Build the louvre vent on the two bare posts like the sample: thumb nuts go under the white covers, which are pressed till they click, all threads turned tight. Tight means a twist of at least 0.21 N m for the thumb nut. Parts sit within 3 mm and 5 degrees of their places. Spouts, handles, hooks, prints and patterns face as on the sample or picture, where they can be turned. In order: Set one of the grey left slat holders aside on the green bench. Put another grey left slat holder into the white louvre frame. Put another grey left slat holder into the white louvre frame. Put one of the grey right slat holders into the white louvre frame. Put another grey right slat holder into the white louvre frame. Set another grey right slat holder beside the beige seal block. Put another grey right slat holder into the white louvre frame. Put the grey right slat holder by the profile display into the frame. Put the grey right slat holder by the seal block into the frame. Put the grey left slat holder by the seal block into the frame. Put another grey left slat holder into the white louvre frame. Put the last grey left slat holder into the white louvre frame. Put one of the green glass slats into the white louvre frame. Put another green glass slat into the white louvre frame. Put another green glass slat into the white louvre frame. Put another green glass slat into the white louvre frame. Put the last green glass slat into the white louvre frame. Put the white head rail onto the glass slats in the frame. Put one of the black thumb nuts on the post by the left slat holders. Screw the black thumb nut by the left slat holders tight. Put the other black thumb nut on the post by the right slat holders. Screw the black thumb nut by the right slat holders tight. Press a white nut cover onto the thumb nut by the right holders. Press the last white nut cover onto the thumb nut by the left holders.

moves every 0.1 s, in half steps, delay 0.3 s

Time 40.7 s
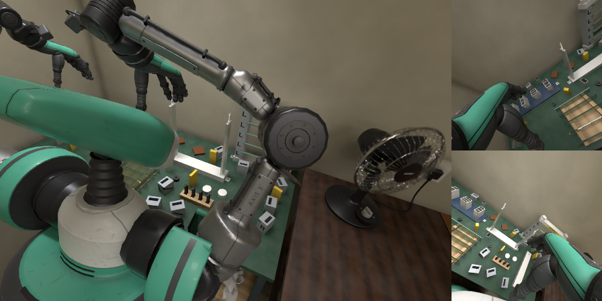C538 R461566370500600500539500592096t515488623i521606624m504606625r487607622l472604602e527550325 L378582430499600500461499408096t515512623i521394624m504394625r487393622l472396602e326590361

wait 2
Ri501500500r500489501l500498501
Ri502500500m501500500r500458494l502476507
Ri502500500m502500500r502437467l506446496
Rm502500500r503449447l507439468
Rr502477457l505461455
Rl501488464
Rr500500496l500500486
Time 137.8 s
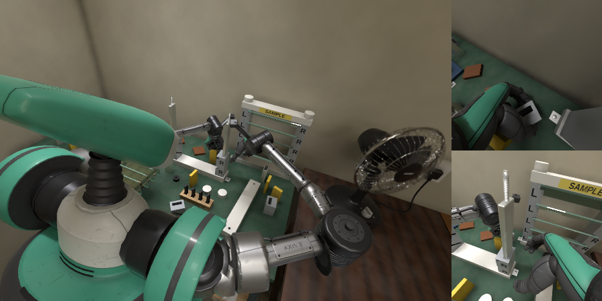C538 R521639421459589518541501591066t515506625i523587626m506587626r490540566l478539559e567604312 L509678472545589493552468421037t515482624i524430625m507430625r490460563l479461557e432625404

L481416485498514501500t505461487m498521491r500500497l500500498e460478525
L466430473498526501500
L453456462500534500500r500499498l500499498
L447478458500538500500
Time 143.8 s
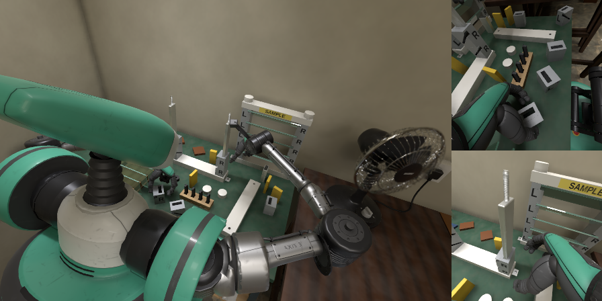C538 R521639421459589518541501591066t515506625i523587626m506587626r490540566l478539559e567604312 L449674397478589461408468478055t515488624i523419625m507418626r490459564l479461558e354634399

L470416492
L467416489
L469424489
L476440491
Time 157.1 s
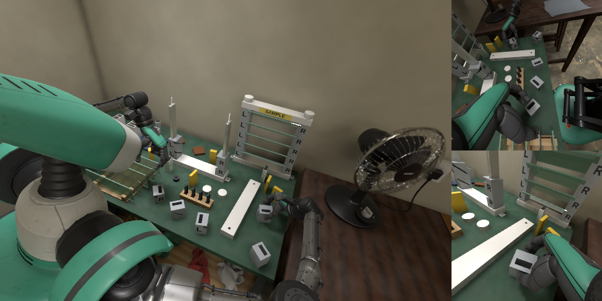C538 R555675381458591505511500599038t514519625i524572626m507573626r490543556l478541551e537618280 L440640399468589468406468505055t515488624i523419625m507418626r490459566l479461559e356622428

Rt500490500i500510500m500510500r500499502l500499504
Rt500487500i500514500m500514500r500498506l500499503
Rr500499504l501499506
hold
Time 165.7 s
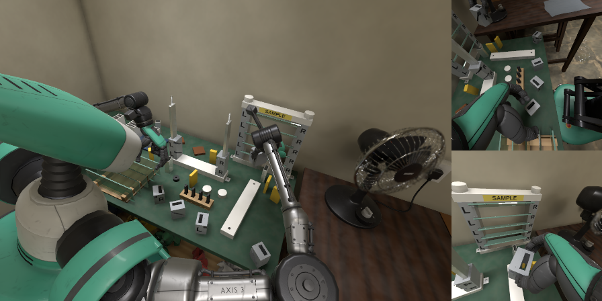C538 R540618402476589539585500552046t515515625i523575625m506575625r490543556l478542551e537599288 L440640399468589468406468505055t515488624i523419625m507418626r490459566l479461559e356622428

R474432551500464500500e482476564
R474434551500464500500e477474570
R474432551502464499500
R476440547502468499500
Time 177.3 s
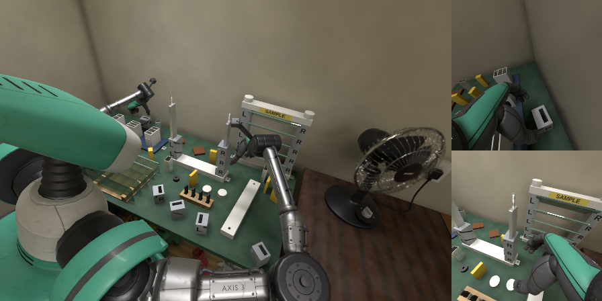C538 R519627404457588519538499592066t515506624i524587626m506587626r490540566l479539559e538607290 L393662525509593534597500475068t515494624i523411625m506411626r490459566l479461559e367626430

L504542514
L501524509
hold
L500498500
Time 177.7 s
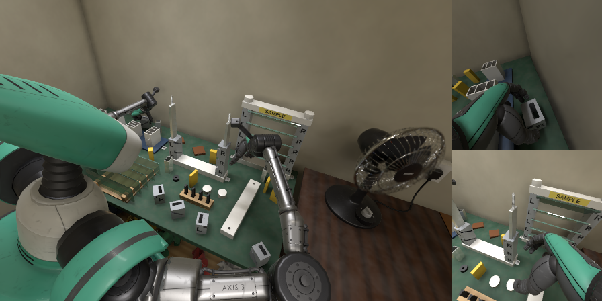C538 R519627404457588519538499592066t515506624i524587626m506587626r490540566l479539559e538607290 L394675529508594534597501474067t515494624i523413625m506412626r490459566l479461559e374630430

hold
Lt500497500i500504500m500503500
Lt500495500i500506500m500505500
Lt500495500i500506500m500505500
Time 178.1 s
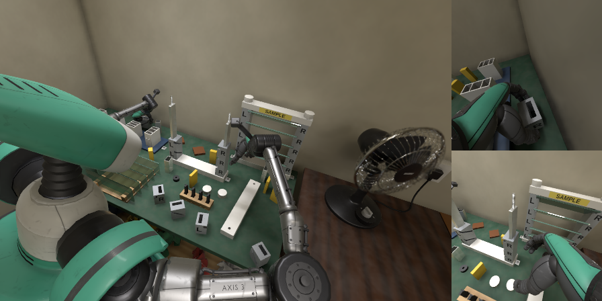C538 R519627404457588519538499592066t515506624i524587626m506587626r490540566l479539559e538607290 L395677530508593535597501474067t515494624i523413625m506412626r490459566l479461559e376630430

Lt500495500i500505500m500505500
Lt500496500i500505500m500505499
Lt500496500i500505500m500505499
Lt500496500i500505500m500505500
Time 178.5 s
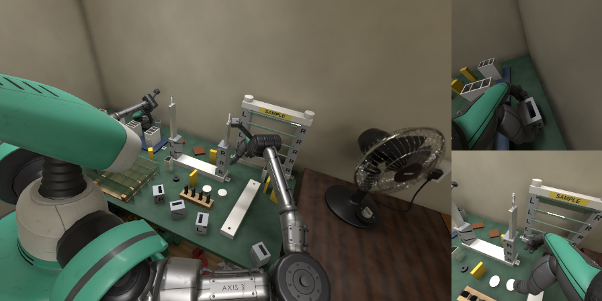C538 R519627404457588519538499592066t515506624i524587626m506587626r490540566l479539559e538607290 L395677530508593535597501474057t515490624i523419625m506417626r490459566l479461559e376630430

Lt500501500i500499500m500504500
Lt500499500i501500500m501500500
Lt501484498i500507499m500505498r500500498l500500499
Lt502468493i499515497m500512496r500500497l500500497
Lt504460488i498520496m499518494l501500497
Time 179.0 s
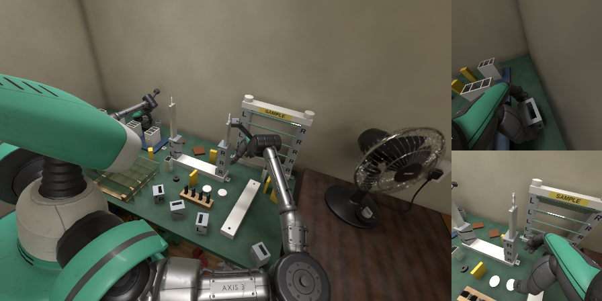C538 R519627404457588519538499592066t515506624i524587626m506587626r490540566l479539559e538607290 L395677530508593535597501474050t515487624i523423625m506423625r490459566l479461559e376630430

L500494500r500500497
L500468500t504461488i498522495m499520494r500500497l501499498
L499438498l501499498e490474507
L501418497r500500497l500500498e487466506
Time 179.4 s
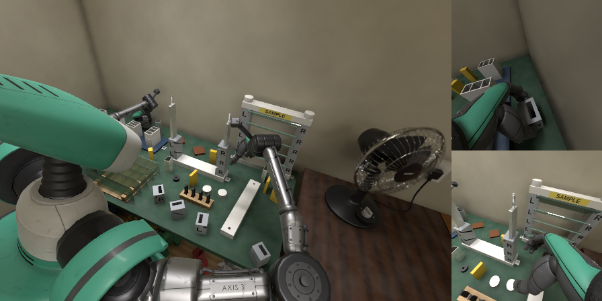C538 R519627404457588519538499592066t515506624i524587626m506587626r490540566l479539559e538607290 L395677530508593535597501474046t515484624i524423625m506423625r490460564l479461557e376630430

L504410492500502500500t504460487l500500498
L513410484500508500500r500500497l500500498
L525410476500514500500
L540418462500522500500r500499498l500499498
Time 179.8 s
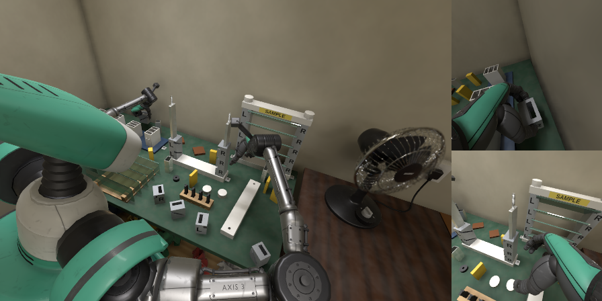C538 R519627404457588519538499592066t515506624i524587626m506587626r490540566l479539559e538606290 L395666530508593535597501474046t515484624i524424625m506423625r490460561l479460554e375626431

L550426453500530500500
L557434445500534500500
L563436442500536500500r499499499l500499499e474486498
L563436442500536500500
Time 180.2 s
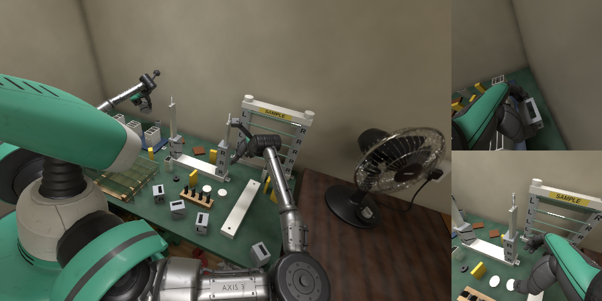C538 R519627405457588519538499592066t515506624i524587626m506587626r490540566l479539559e538607290 L400647525512593534593501465046t515484624i524424625m506423625r490459558l479460552e370622431

L561436440500536500500
L564436441499536498500r500499499
L564436441499536498500
L564438441500536500500
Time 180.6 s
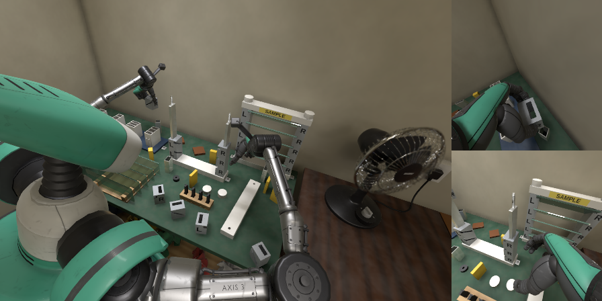C538 R519627404457588519538499592066t515506624i524587626m506587626r490540566l479539559e538607290 L413633513520593530582502442046t515484624i524424625m506423625r490458557l478458551e364619431

L564440441500536500500
L566442440500536500500e522478505
L568444439498536501500e525474505
L568446439500536500500
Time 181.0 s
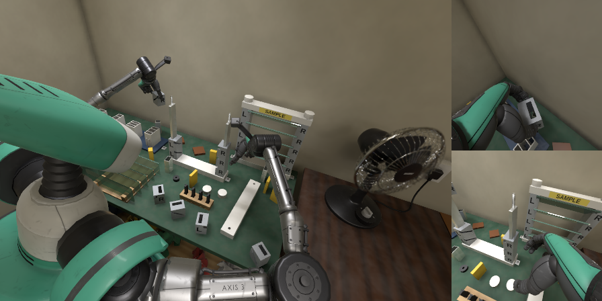C538 R519627404457588519538499592066t515506624i524587626m506587626r490540566l479539559e538607290 L427620500527593524563502423046t515484624i524424625m506423625r490457556l478458551e365617431

L569452438499536498500
L571454437499536498500
L571458434500536500500
L573460433500534500500
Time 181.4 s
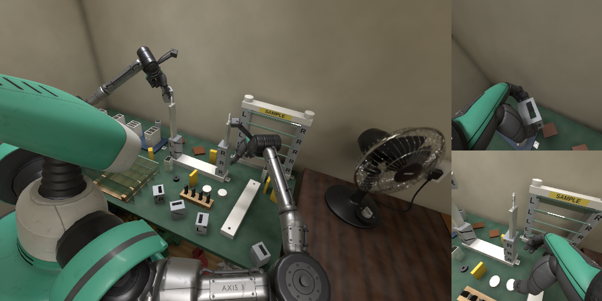C538 R519627404457588519538499592066t515506624i524587626m506587626r490540566l479539559e538607290 L442608487532593516541502409046t515484624i524424625m506423625r490457556l478458551e371612432

L574464434499534498500
L576468433499536498500e546480496
L575470432500536500500
L575470432500536500500
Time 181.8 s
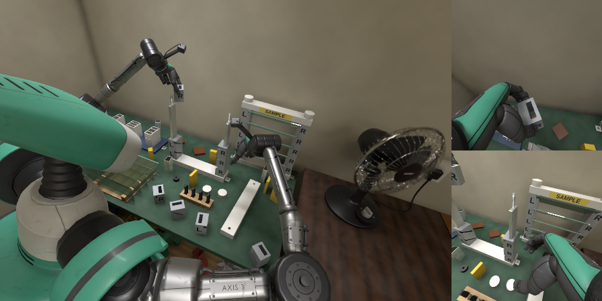C538 R519627404457588519538499592066t515506624i524587626m506587626r490540566l479539559e538607290 L458599472535593507516501401046t515484624i524424625m506423625r490457556l478458551e380609433

L578470432500534500500
L578470432500534500500
L574472434499534498500
L563474442499530498500
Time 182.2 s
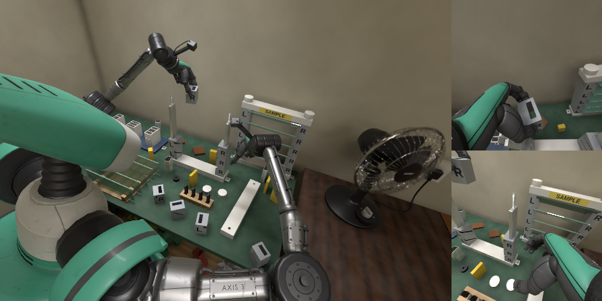C538 R519627404457588519538499592066t515506624i524587626m506587626r490540566l479539559e538606290 L474593458535593497489501401046t515484624i524424625m506423625r490457556l478458551e391605431

L548480456502522499500e532480486
L527488475502512499500
hold
hold
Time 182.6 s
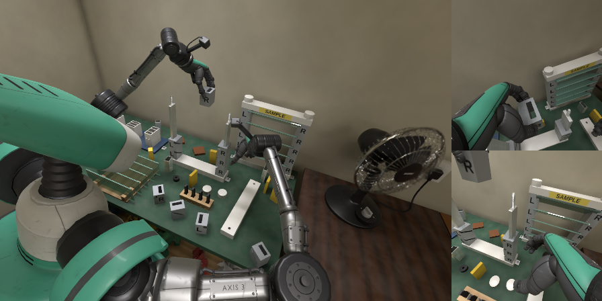C538 R519627404457588519538499592066t515506624i524587626m506587626r490540566l479539559e538606290 L490587444533593488466500406046t515484624i524424625m506423625r490457556l478458551e403601428

L498500501499500498500
L503500498
L528500489
L555502478497498499500
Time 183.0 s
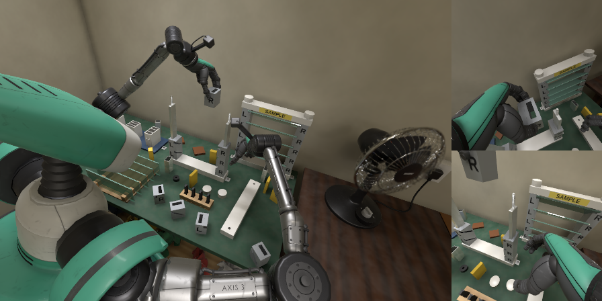C538 R519627404457588519538499592066t515506624i524587626m506587626r490540566l479539559e538606290 L493585441533593487461501408046t515484624i524424625m506423625r490457556l478458551e405599427

L571504473496498498500
L569508474
L544520483
L517532493
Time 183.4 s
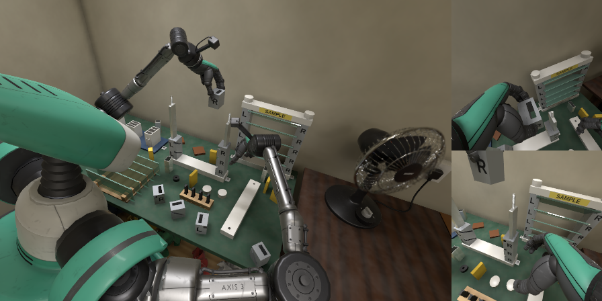C538 R519627405457588519538499592066t515506624i524587626m506587626r490540566l479539559e538606290 L499586439534593485461500408046t515484624i524424625m506423625r490457556l478458551e410598425

L502544499
L498548501
L500544500
L501532497
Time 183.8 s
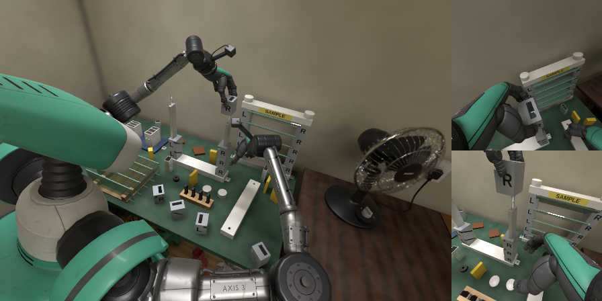C538 R519627404457588519538499592066t515506624i524587626m506587626r490540566l479539559e538606290 L509590435534593485461499408046t515484624i524424625m506423625r490457556l478458551e416599422

L499522498
L497516499e492506505
L497510499
L500504500
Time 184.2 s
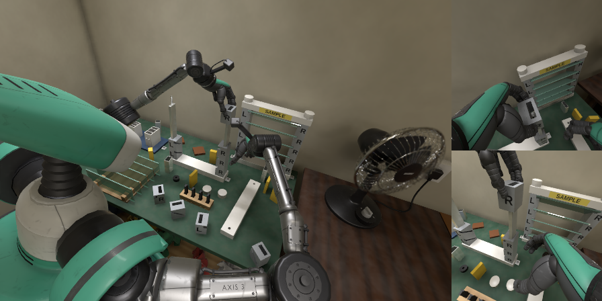C538 R519627405457588519538499592066t515506624i524587626m506587626r490540566l479539559e538606290 L509599435535593485461499408046t515484624i524424625m506423625r490457556l478458551e414606424

hold
hold
L499528498
L500560500
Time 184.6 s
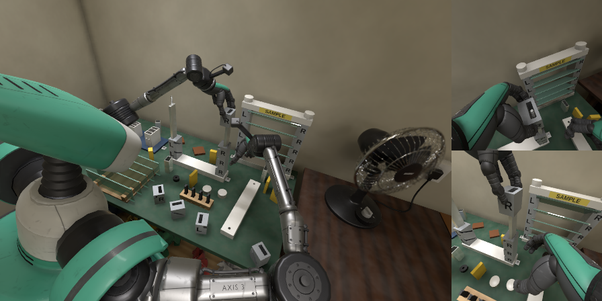C538 R519627404457588519538499592066t515506624i524587626m506587626r490540566l479539559e538606290 L509602435535593485461499408046t515484624i524424625m506423625r490457556l478458551e413607424

L498584501
L500586500
L500576500
L500558500e483528504
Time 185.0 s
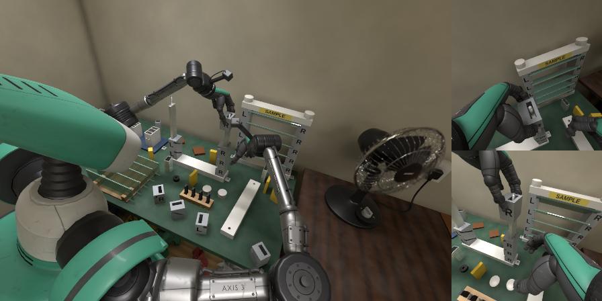C538 R519627404457588519538499592066t515506624i524587626m506587626r490540566l479539559e538606290 L509608435535593485461499408046t515484624i524424625m506423625r490457556l478458550e412611425

L500540500e488516503
L500524500
L500510500
L500504500498500501500
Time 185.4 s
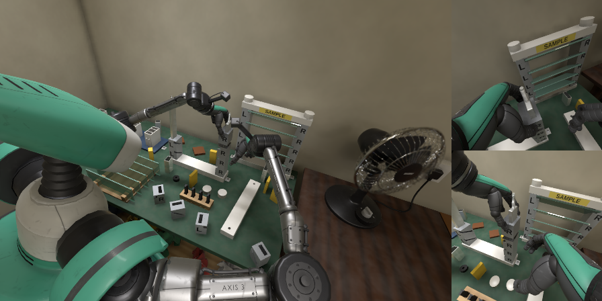C538 R519627404457588519538499592066t515506624i524587626m506587626r490540566l479539559e538606290 L509624435535593485461500408046t515484624i524424625m506424625r490457556l478458550e408620426

L500504500
hold
L500500500500500500500t505460487r500499500
hold
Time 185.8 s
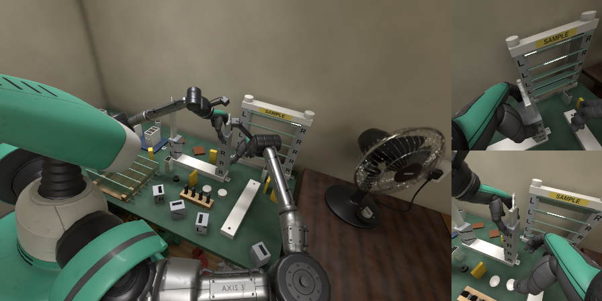C538 R519627404457588519538499592066t515506624i524587626m506587626r490540566l479539559e538606290 L509627435535592485461499408046t515484624i524424625m506424625r490457556l478458550e407622426

hold
hold
hold
hold
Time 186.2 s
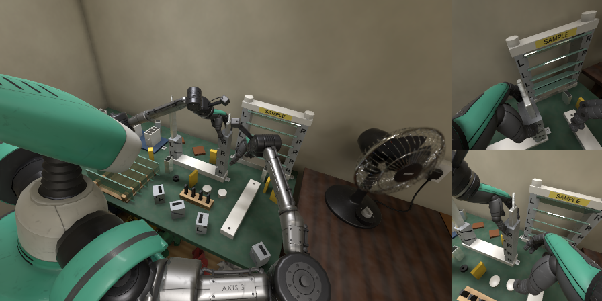C538 R519627404457588519538499592066t515506624i524587626m506587626r490540566l479539559e538607290 L509627435535592485461499408046t515484624i524424625m506424625r490457556l478458551e407622426

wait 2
Ri500501500m500501500 Lt504462488i497521495m500518495
Rt500498500i500502500m500502500 Lt502481496i499510498m500509498
Lt500501500i501500500m499500500
Rt500499500 Li501499500m500499500
Lt500501500i500498500m500498500
Lt500501500i500498500m500498500
Lt500502500i500497500m500497500
Lt500508499i500492500m500491500r500500503l500501501
Lt500507500i499492500r500502506l500502505
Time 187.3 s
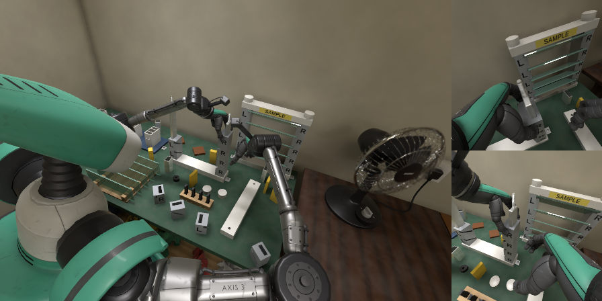C538 R519627404457588519538499592069t515505624i524588626m506588626r490540566l479539559e538607290 L509627435535592485461499408051t515488624i525422625m506422625r490457556l478458551e407622426

Lt500504500i499495500m500495500r500501504l500502504
Lr500502505l501501506
L492480503t500499500r500501504
L481452508r500502503l501500504
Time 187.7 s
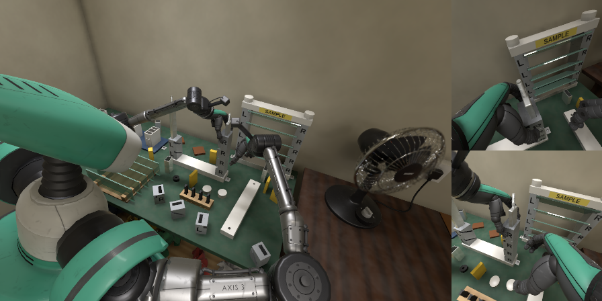C538 R519627404457588519538499592069t515505624i524588626m506588626r490540566l479539559e538607290 L509627435535592484461499408065t515494624i524414625m506413625r490458560l478460553e407622426

L464434507r500500502l500500502
L445432500r500500502
L426442489500498500500
L408460477
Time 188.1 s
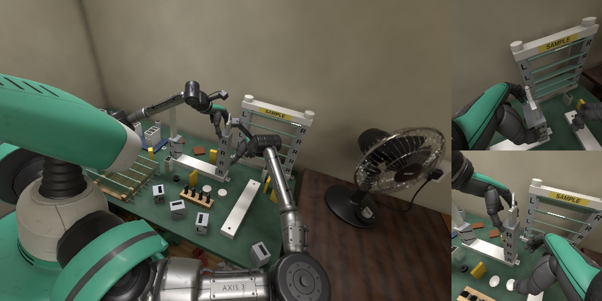C538 R519627404457588519538499592069t515505624i524588626m506588626r490540566l479539559e538607290 L507621436535592484461499408065t515494624i524414625m506413625r490460564l479461559e406620427

R482508498500494500500 L396474470e428504518
R455522496500486500500 L393478468499500498500e417498516
R428536497499478498500 L393478468e408480513
R414542497499472498500 L394478467497498499500e395466507
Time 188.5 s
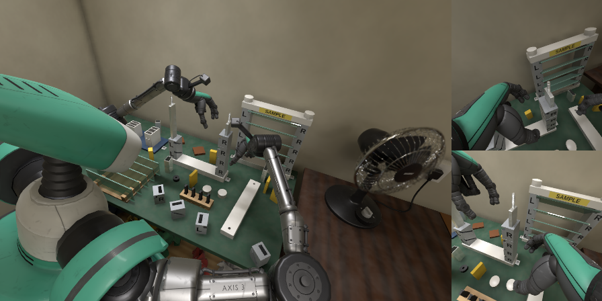C538 R519627404457588519538499593069t515505624i524588626m506588626r490540566l479539559e538607290 L490610433536592485462500407065t515494624i524414625m506413625r490460566l478461559e398617430

R409546496500470500500 L391482469e394470498
R407548494500470500500 L391484473e387474488
R407548494498470501500 L391496488497500499500e379488476
R407546494498470501500 L391510505499498498500e365500459
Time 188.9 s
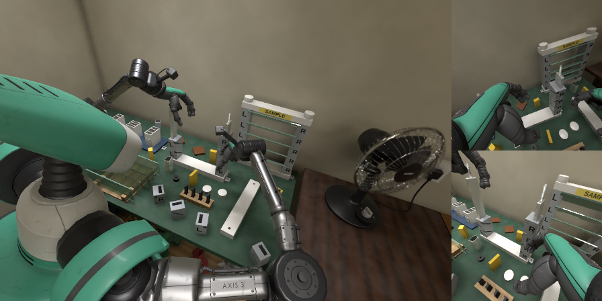C538 R503635403455589511521499598069t515505624i524588626m506588626r490540566l479539559e538609292 L468605426538591485464500407065t515494624i524414625m506413625r490459566l478461559e379614433

R409548496500470500500 L403532528497498499500e362508442
R409546496501470502500 L423548551496498498500e366494423
R407546494501470502500 L447562568
R409546496500470500500 L467568577499498498500
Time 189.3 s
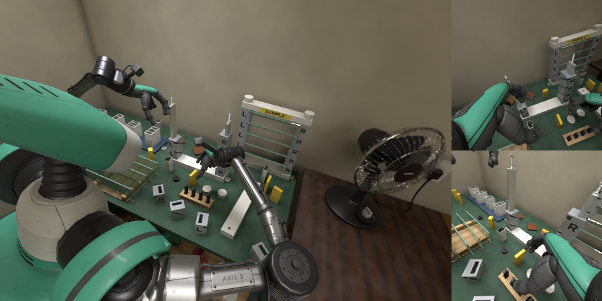C538 R484646402454589500499500600069t515505624i524588626m506588626r490540566l479539559e538613298 L445606425539591486465501406065t515494624i524414625m506413625r490459566l478461559e353611427

R418542496500472500500 L482572581501498497500
R434534498500478500500 L488572584501498497500
R457522497500486500500 L493566577
L494556564501498497500
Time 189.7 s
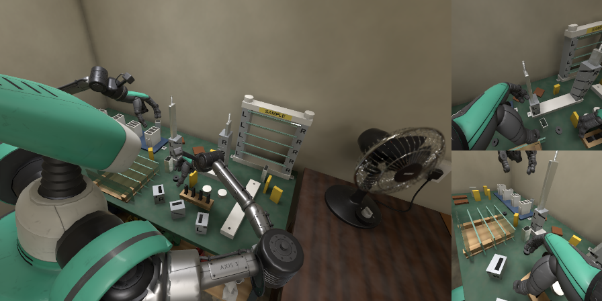C538 R464656400455589490477500597069t515505624i524588626m506588626r490540566l479539559e536618307 L435619439540590484465499406065t515494624i524414625m506413625r490459566l478461559e329608412

L496536541
L499516517
hold
hold
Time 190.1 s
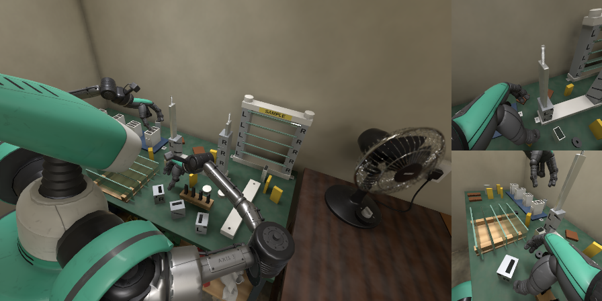C538 R457660400456589486468500595069t515505624i524588626m506588626r490540566l479539559e533621313 L433633454542590484466499406065t515494624i524414625m506413625r490459566l478461559e325607409

R497504499
R485524495t500503500m500499499
R473544491498502501500t500509500i500497500m500496499r500500498l500500499e496514505
R470550491t500503500i500499500m500499500r500500499l500500501e496514508
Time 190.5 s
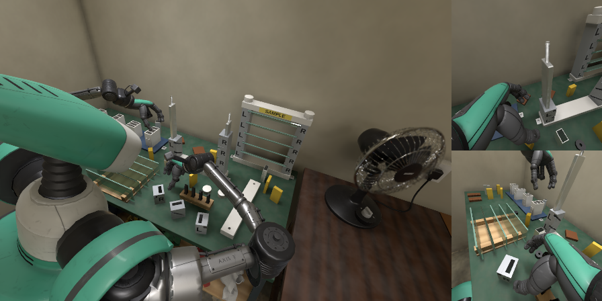C538 R457660400456589486468500595069t515505624i524588626m506588626r490540566l479539559e533621313 L433634456542590485466500406065t515494624i524414625m506413625r490459566l478461559e325607409

R473548491t500498500r500500501e494516506
R476546492r500500501e494518506
R478540493
R487524494
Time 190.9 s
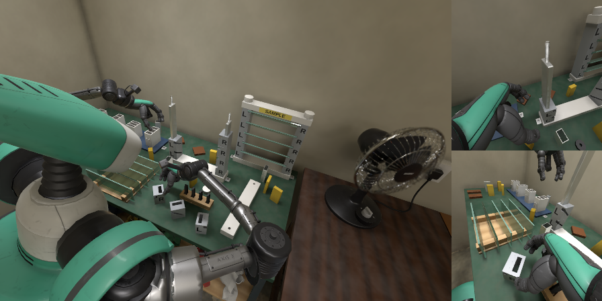C538 R452669398456588485469500595062t515510624i524587626m506586625r490540565l479539559e533624314 L433634455542590485466500406065t515494624i524414625m506413625r490459566l478461559e325607409

hold
hold
Rt500503500i500498500m500497500
Rt500505500i500496500m500495500
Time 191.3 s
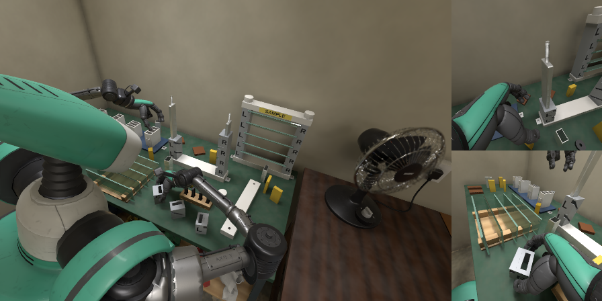C538 R448675397456588485469500595066t515506624i524587626m506587625r490540566l479539560e531627316 L433634455542590485466500406065t515494624i524414625m506413625r490459566l478461559e326607409

Rm500495500
Rt500505500i500496500m500495500
Rt500504500i500496500m500495500
Rt500504500i500495500m500495500
Rt500504500i500495500m500495500
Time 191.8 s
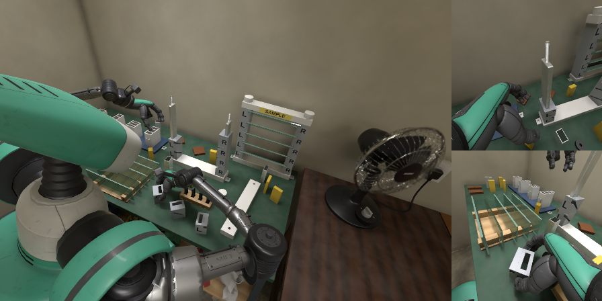C538 R448675397456588486469500595057t515511624i524584626m506582626r490540566l479539560e531627316 L433634455542590485466500406065t515494624i524414625m506413625r490459566l478461559e326607409

Rt500499500i500495500m500500499
Ri500495500
Rt500507499i500497499m500496499l500500499
Rt502524496i499491498m500488498r500500497l500500498
Rt503538490i498484496m500482495l501500497
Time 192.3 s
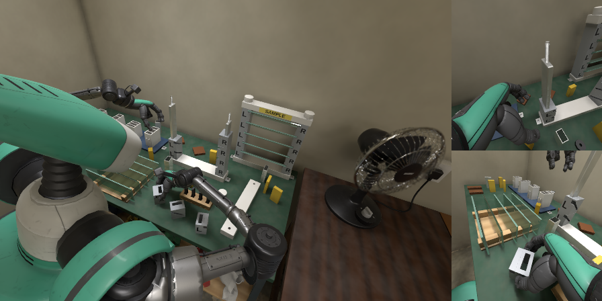C538 R448675397456588486469500595050t515513625i524578626m506578626r490540566l479539560e531627316 L433633455542590485466500406065t515494624i524414625m506413625r490459566l478461559e326607409

R500494500t504540488i498481496m499481494r500500497
R500468500t503540487i498480495m499479493r500500497l501501497
R500436500i498479495r500500497
R503416501r500500497l500500498
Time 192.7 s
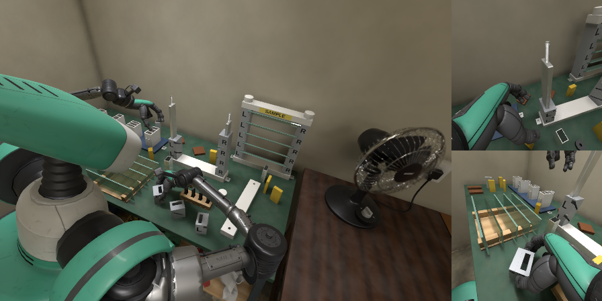C538 R448675397456588486469500595047t515515624i524576625m506576625r490540564l478539558e531627316 L433633455542590485466500406065t515494624i524414625m506413625r490459566l478461559e326607409

R508408502500502500500r500500497l500500498e506456501
R519406504500506500500e509454492
R532406505500510500500r500501497l500501498e510458486
R550412508500512500500e511462476
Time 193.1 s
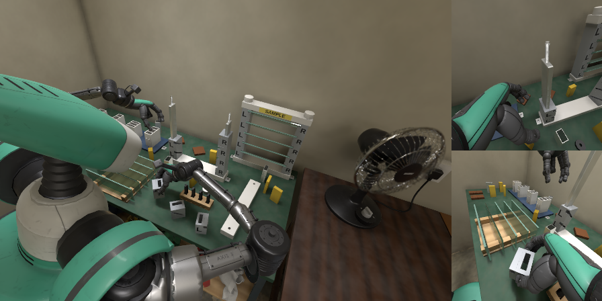C538 R448664397456589486470500595046t515516624i523576625m506576625r490540561l479540555e532623316 L433633455542590485466500406065t515494624i524414625m506413625r490459566l478461559e326607409

R564416510498516501500e512466471
R574418511500520500500r500501499l500501498e510466467
R576424510500520500500e509470470
R577422512500520500500
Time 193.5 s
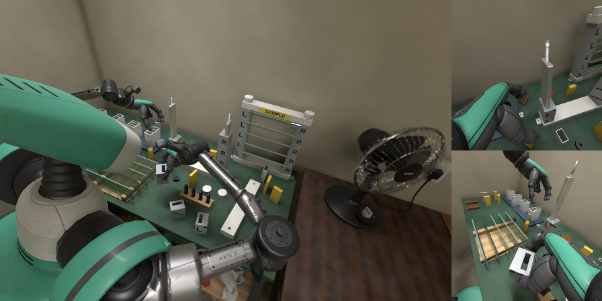C538 R455645398455589489476500597046t515516624i523576625m506576625r490541557l478541553e534614313 L433634455542590485466500406065t515494624i524414625m506413625r490459566l478461559e326607409

R578424513500520500500r499501499
R579422515500522500500
R579426518500522500500
R579428522500522500500
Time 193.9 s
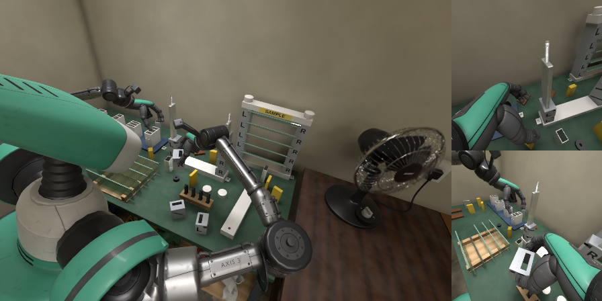C538 R471628401453588495490500600046t515516624i523576625m506576625r490542557l478542551e536607306 L433634455542590485466500406065t515494624i524414625m506413625r490459566l478461559e326607409

R581432528500520500500e494470506
R581436533500522500500e492468513
R582438537499522498500e488470522
R583440539499522498500e485468532
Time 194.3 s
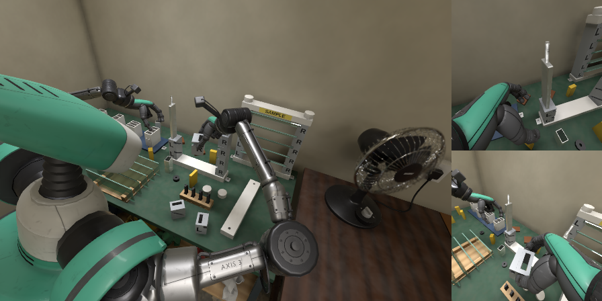C538 R488612405453588503507500600046t515516624i523576625m506576625r490542556l478542551e536601304 L433633455542590485466500406065t515494624i524414625m506413625r490459566l478461559e326607409

R583446543500522500500e482468531
R582450549502522499500
R579452551502522499500
R568462546499518498500
